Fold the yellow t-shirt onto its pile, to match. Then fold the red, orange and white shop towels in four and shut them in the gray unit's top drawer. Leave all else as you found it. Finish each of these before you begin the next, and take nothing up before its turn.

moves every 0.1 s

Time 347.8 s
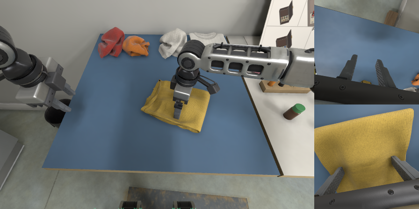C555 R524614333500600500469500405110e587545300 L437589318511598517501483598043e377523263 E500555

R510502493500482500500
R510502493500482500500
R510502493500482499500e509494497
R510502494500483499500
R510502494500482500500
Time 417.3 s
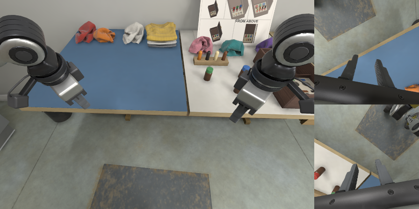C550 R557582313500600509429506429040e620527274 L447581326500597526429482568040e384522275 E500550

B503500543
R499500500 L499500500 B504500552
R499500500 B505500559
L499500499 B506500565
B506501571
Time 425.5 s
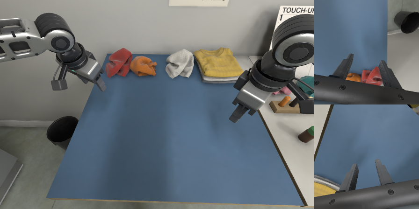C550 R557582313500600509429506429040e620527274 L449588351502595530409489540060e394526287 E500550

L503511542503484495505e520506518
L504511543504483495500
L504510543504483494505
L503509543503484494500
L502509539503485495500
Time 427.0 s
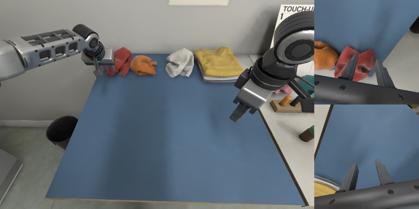C550 R557580313500600509429506429040e620527274 L447604392501588547400500501040e419539302 E500550

L495518520504500500500
L498517515
L500517512
L500517510501500500497
L500513507
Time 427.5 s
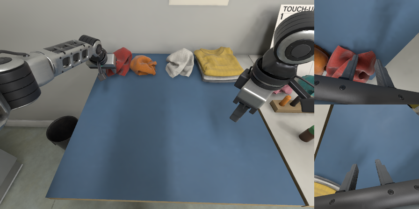C550 R557580313500600509429506429040e620527274 L446613400501587550400500501037e433546304 E500550

L499509502
L500506501500500500500
L500506501
hold
hold
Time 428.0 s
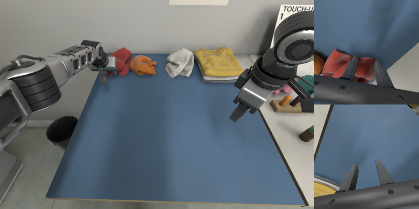C550 R557580313500600509429506429040e620527274 L445617401501587550400500501037e441548305 E500550

L500502500
hold
hold
L500502500500500500494
hold
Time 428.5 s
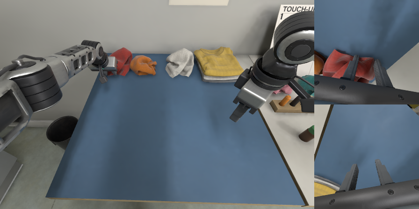C550 R557580313500600509429506429040e620527274 L445617401501587550400500501031e441548305 E500550

hold
hold
L500502500500500500494
hold
L500502500500500500493
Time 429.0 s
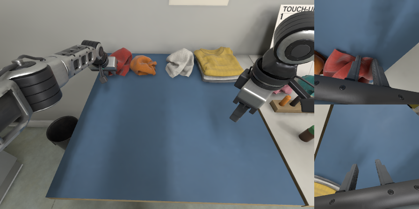C550 R557580313500600509429506429040e620527274 L445617401501587550400500501019e441548305 E500550

hold
L500502500500500500494
hold
hold
L500502500500500500495
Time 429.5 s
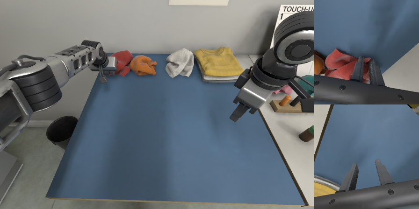C550 R557580313500600509429506429040e620527274 L446617401501586550400500501009e441548305 E500550

hold
hold
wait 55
L500498494498500500500
L500494487496500500500
L498491482496500500495
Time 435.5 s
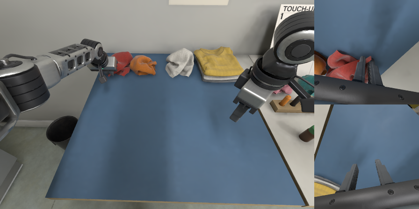C550 R557581313500600509429506429040e620527274 L446616399501588548400500501008e433547304 E500550

L499490480496500500500e465486495
L500491477495500500500
L501495474493500500500
L501498472492500500500
L502498472492500500500
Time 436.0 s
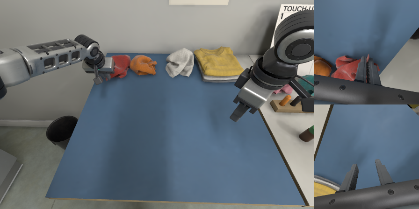C550 R557580313500600509429506429040e620526274 L446612386500592539400500501004e418541301 E500550

L502498472492500500500
L502499472492500500500
L502499472492500500500
L502498472492500500500
L502497472492500500500e489493495
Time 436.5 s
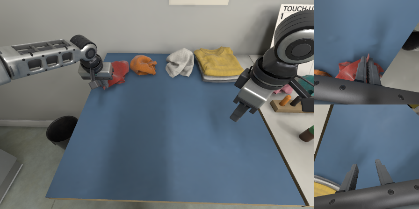C550 R557580313500600509429506429040e620526274 L446611371500597525400500501004e410539298 E500550

L502498472492500500500e490493495
L503499472493500500500e490494495
L506500472494500500500e491497495
L509500473495500500500
L510500473496500500500
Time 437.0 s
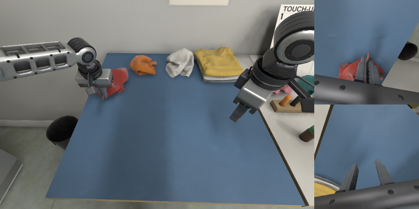C550 R557581313500600509429506429040e620527274 L449610356500599514400500501004e405536295 E500550

L510500473496500500500
L509500473496500500500
L509500473496500500500
L509501472496500500500
L510501472495500500500
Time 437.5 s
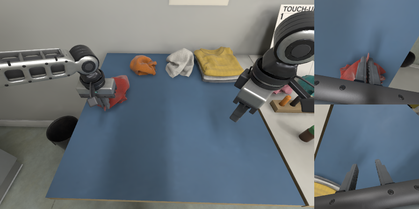C550 R557580313500600509429506429040e620527274 L454610342500600508400500501004e401537292 E500550

L509500472495500500500
L510500473496500500500e497498498
L510500473496500500500e498497499
L507500479497500500500
L503500490498500500500
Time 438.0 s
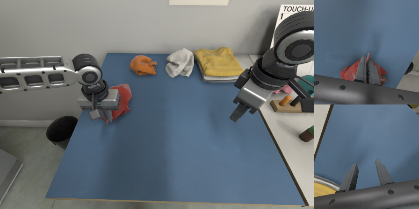C550 R557581313500600509429506429040e620527274 L459610328500600501400500501004e400536291 E500550

hold
L500500500
hold
L504491503502500500500
L510476510504500500500
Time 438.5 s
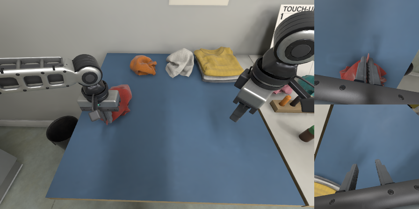C550 R557580313500600509429506429040e620527274 L460609327500600501400500501004e400536291 E500550

L515464515506500500500
L516461516506500500500
L516461515506500500500
L516461516506500500500
L517460514507501498500e507481506
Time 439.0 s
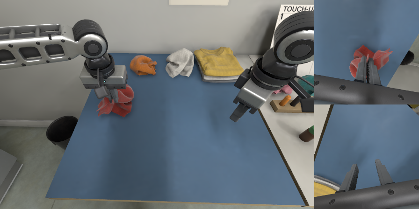C550 R557580313500600509429506429040e620527274 L468589336500599512400500501004e404528296 E500550

L517458510508502495500e501482501
L517457506510502492500e498483498
L517457505510502491500e495486496
L518457506510503491500e498485497
L518456506510503491500
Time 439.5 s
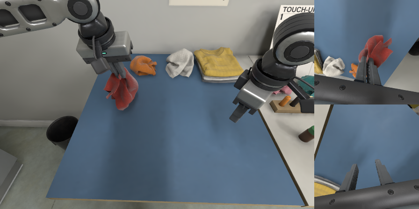C550 R557581313500600509429506429040e620527274 L477567340514595528401512506004e404519295 E500550

L518456506510502491500
L517456506510502491500
L516457504509503492500
L512459502508504493500
L509461500508504493500
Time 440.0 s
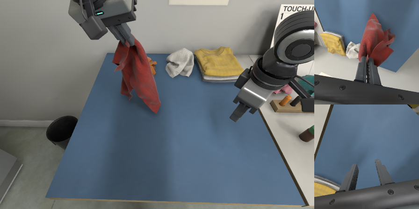C550 R557580313500600509429506429040e620527274 L485543342529586542404525515004e404513294 E500550

L507462500508504493500
L507461500508504493500e495489494
L508461500508504493500
L506470500506503494500
L503486500
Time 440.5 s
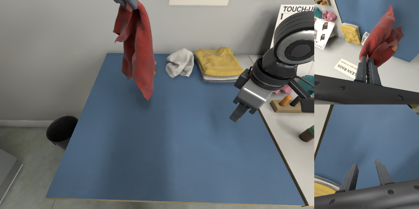C550 R557581313500600509429506429040e620527274 L489524342542575551409534525004e402508292 E500550

hold
hold
L500500500
hold
hold
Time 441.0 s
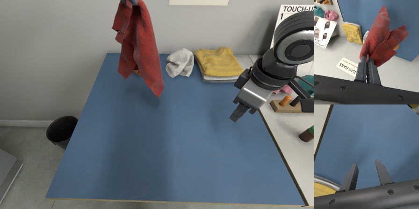C550 R557581313500600509429506429040e620527274 L489523342543574551410535525004e402508292 E500550

hold
hold
hold
hold
hold
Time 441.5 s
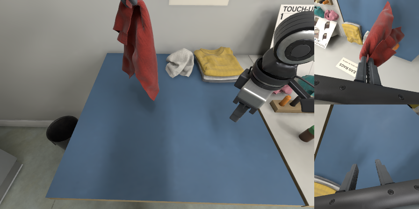C550 R557581313500600509429506429040e620527274 L489523342543574551410535525004e402508292 E500550

hold
hold
hold
hold
hold
